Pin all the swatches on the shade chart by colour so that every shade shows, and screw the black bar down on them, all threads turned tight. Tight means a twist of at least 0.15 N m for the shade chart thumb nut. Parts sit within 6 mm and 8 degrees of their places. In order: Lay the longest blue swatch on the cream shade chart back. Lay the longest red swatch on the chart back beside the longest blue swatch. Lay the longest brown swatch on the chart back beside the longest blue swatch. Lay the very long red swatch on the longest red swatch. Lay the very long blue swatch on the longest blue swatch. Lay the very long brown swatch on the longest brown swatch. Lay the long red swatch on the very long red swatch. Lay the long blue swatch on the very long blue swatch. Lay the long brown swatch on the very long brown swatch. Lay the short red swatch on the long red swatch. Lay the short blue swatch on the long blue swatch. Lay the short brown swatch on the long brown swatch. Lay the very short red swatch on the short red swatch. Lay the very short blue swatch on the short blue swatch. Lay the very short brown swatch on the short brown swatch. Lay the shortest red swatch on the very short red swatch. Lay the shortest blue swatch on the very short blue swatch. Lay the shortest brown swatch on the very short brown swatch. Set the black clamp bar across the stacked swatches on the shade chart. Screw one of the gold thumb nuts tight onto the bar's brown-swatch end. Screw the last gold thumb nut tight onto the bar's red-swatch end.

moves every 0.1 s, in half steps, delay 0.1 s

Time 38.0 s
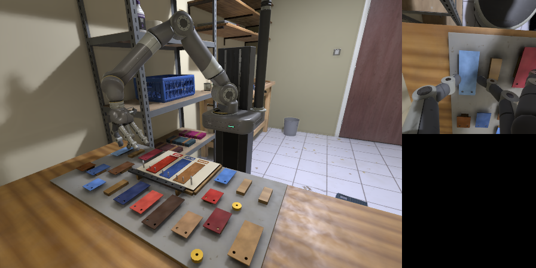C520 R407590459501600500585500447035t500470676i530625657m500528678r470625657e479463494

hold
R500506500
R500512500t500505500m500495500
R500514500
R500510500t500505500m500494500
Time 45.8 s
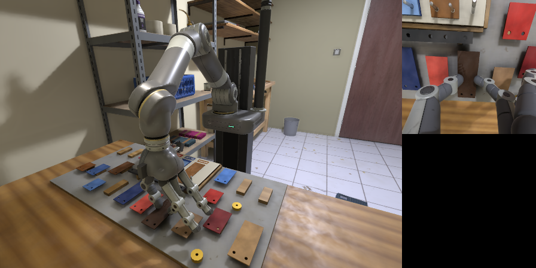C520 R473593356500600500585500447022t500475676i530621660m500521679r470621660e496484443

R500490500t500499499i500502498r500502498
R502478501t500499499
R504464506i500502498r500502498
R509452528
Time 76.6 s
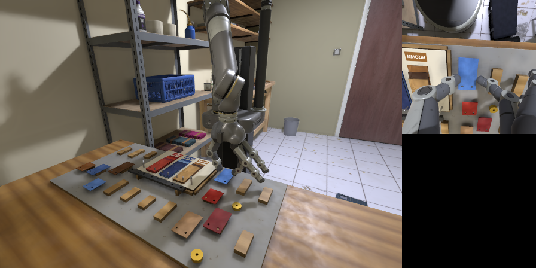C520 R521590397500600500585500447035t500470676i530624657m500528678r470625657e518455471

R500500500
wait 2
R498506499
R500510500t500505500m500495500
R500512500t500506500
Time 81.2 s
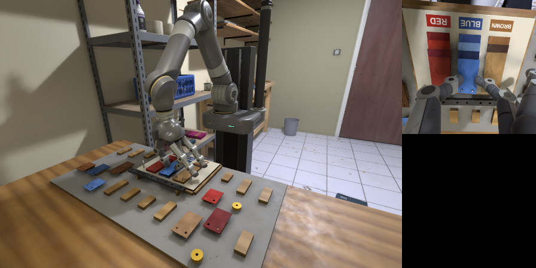C520 R472589405504600502585498448023t500476676i530622659m500522678r470622660e500458475

R498480499r500504497
R493468501r500504496
R466464507r500502498
R435466512499500502500r500501499
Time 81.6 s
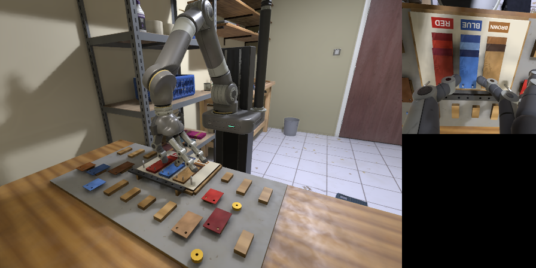C520 R470584406504600502585498448035t500470676i530625657m500528678r470624657e501457476

R414478516
R407490517499500502500
R405498516
R404500518499502502500
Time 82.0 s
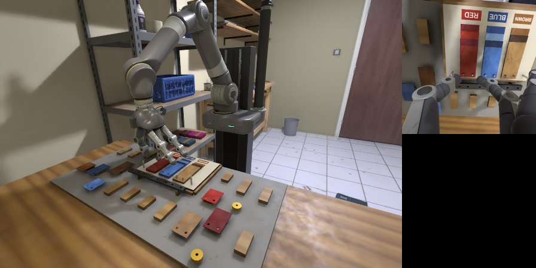C520 R451579409503600502585499448035t500470676i530625657m500528678r470625657e497458478

R402502517498502504500
R404504518498500504500
R409514516
R419524514498500504500
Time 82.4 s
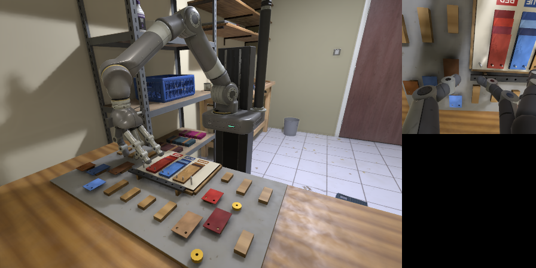C520 R430580413501600501585499448035t500470676i530625657m500528678r470625657e487463478

R440536510
R466540507
R486534502
R497524501
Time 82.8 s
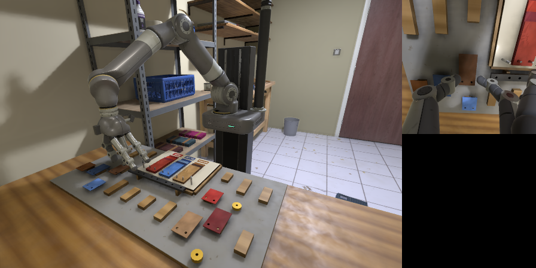C520 R419588415500600500585500447035t500470676i530625657m500528678r470625657e479469476

R500512500
hold
hold
hold
R502506501
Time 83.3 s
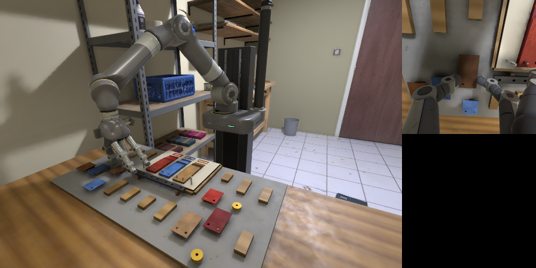C520 R419590415500600500585500447035t500470676i530625657m500528678r470625657e478470475

R500512500t500505500m500495500
R500512500t500506500
R501508498m500495500
R500504500t500506500m500494500
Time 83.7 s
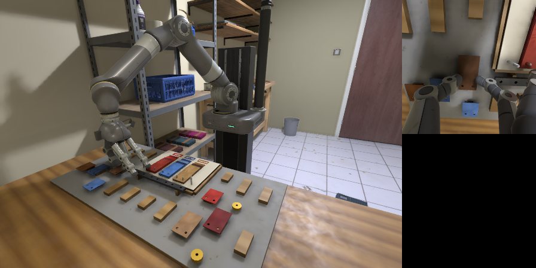C520 R419593415500600500585500447027t500473676i530625657m500524678r470625657e477471475

Rt500506500m500495500
Rt500506500m500494500
Rt500502499m500498499
R500498500i500498502m500497498r500498502
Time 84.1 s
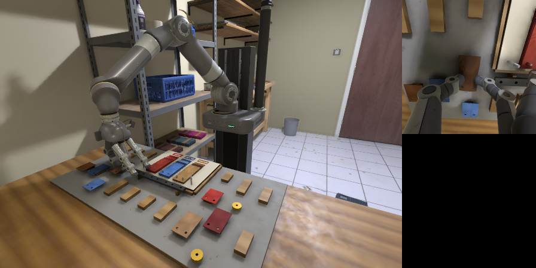C520 R419593415500600500585500447021t500478677i530625657m500522679r470625657e477471475

R500492500i500497503r500497503
R503478499m500497499
R508464497i500499501
R528454491
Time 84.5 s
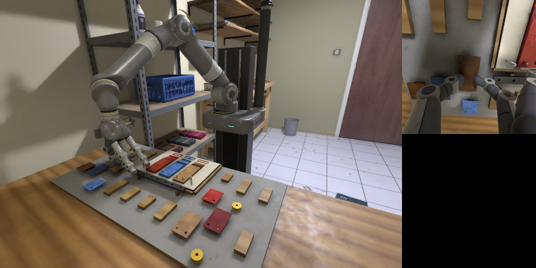C520 R419589415500600500585500447021t500477676i530622659m500522678r470622659e478470475

R554452483
R579464476503500499500
R591480473
R594494472
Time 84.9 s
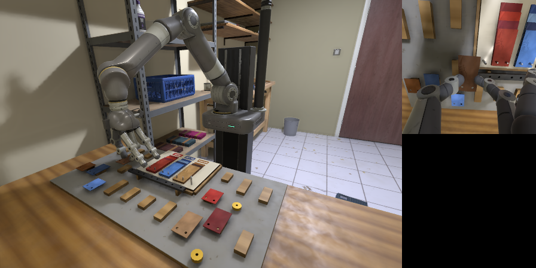C520 R432581410500600501585500447021t500477676i530622659m500522678r470622660e486464477

R596498471501500498500
R596500471502500496500
R595500470
R595500470503500499500
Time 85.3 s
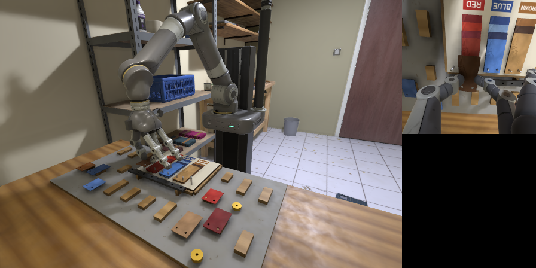C520 R453580404501600502585500447021t500477676i530622659m500522678r470622660e495460476

R595500470
R592502471501500498500
R586504475
R573508478501500498500
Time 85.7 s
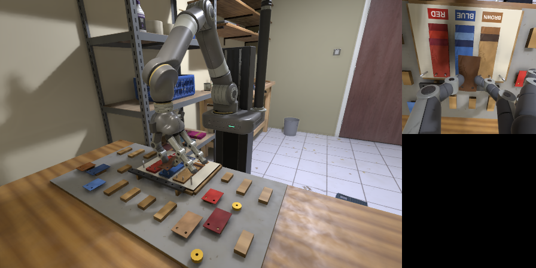C520 R474581398501600503585501447021t500477676i530622659m500522678r470622660e502458474

R557512482
R533518491501500498500
R514518498
R503510499
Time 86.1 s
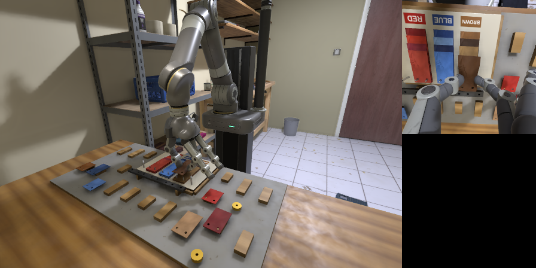C520 R484584395502600503585500447021t500477676i530622659m500522678r470622660e505458471

hold
hold
R499500502
hold
R499506502500498500500
